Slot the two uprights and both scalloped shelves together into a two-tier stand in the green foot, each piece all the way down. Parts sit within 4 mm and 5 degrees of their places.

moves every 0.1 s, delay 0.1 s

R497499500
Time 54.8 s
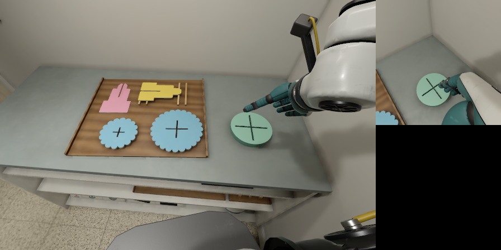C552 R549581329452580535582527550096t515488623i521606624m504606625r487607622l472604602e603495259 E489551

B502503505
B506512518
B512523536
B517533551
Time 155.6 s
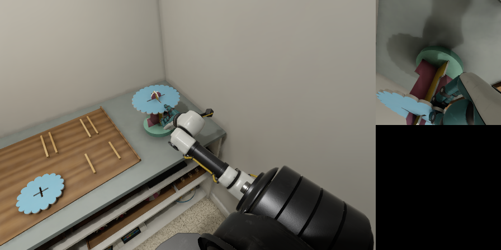C545 R478625398444488582489599506000t516539624i524553626m507555625r490543556l478541551e553625297 E455545

hold
R500498499
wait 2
R499498499
R499499499
R499500499501501500500
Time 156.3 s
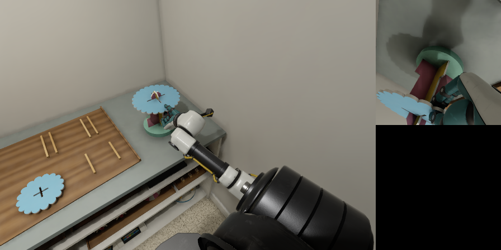C545 R478625398444488582489599506000t516539624i524553626m507555625r490543556l478541551e554625297 E455545

R500501499
R500502499
R500502499
R499501499
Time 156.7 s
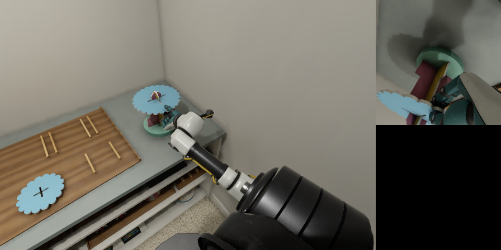C545 R478626398445488583489599507000t516539624i524553626m507555625r490543556l478541551e553626296 E455545

R499501499
R499502499
R499505499
R499508499
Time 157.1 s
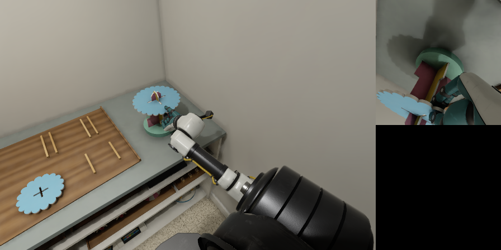C545 R478628398445488583489599507000t516539624i524553626m507555625r490543556l478541551e553626296 E455545

R499507499
hold
Ri498492497m499493497
hold
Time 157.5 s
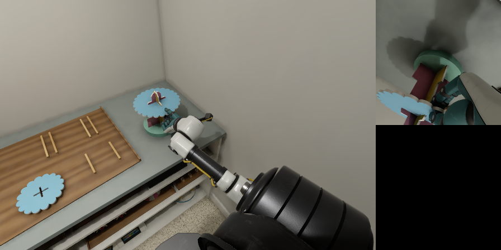C545 R478630398445488583489599507000t516539624i524553626m507555625r490543556l478541551e552627294 E455545

hold
R500508499
R500517499
R499524499
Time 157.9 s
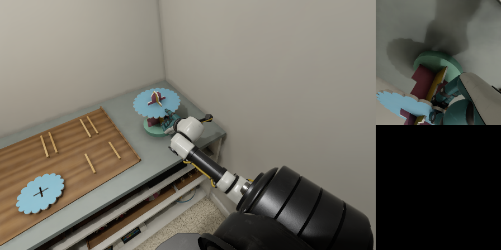C545 R478633398445488583489599507000t516539624i525553626m507554625r490543556l478541551e552627294 E455545

R499525499
R499522499
R500519499
R500516499
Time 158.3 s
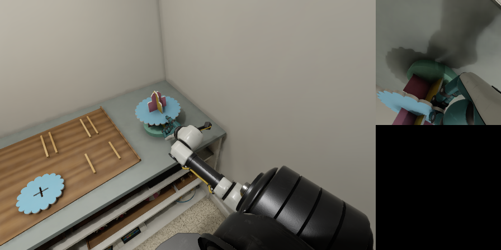C545 R478643398445488583489599507000t516539624i525553626m507554625r490543556l478541551e549629290 E455545

R499515499
R499509499
R499504500
hold
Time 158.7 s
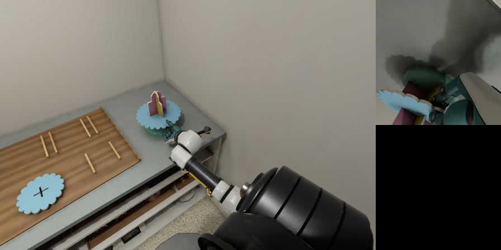C545 R478648398445488583489599507000t516539624i525553626m507554625r490543556l478541551e547630289 E455545

hold
hold
Rt501510497i499496499m499497499
Rt500499500i500499500m500499500
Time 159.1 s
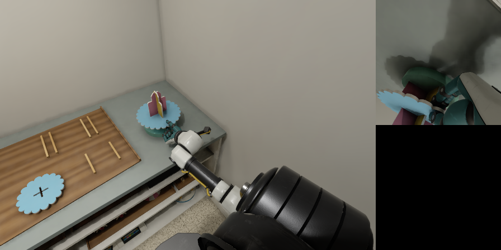C545 R478649398445488583489599507000t516539624i525553626m507554625r490543556l478541551e547630289 E455545

Rt500498500i500502500m500502500
Rt500496500i501506501m500504500
R500499499t500491499i501512499m500511499r500499502l500499501
Ri499512499m500511500r500497503l501497503
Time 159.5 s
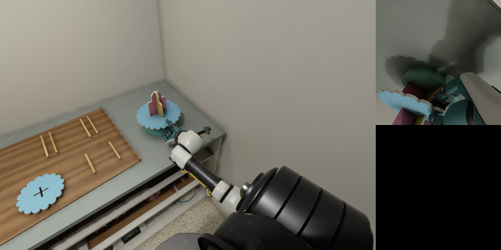C545 R478649398445488583489599507008t516535625i525558627m506558625r490543556l478541551e547630289 E455545

Ri498507499m500506500r500498506l501498505
Rt499498500i499502500r500499504
R501498496
R504498491i500499500r500500502l500500502
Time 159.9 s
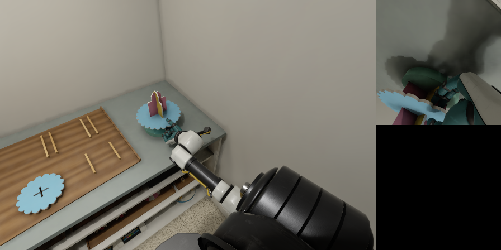C545 R478649398445488583489599507024t515527624i524566626m506566625r490541561l479539556e547630289 E455545

R511497483
R519496472r500500502l500500502
R518496472r500500502
R509497484r500500502l501500502
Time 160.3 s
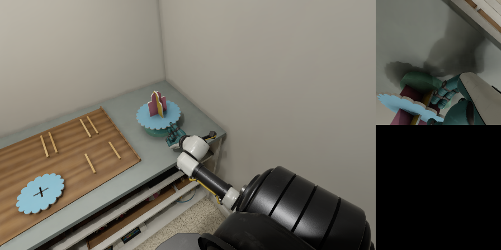C545 R484648390445488583489599507023t515527624i524566626m506566625r490541564l478539558e555629284 E455545

Rr500500502
R498499501
hold
hold
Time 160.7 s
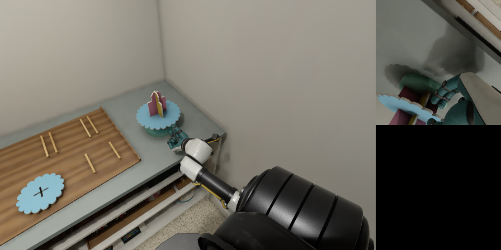C545 R485648388445488583489599507023t515527624i524566626m506566625r490540566l479539559e559629282 E455545

hold
hold
R499500500
R499500500
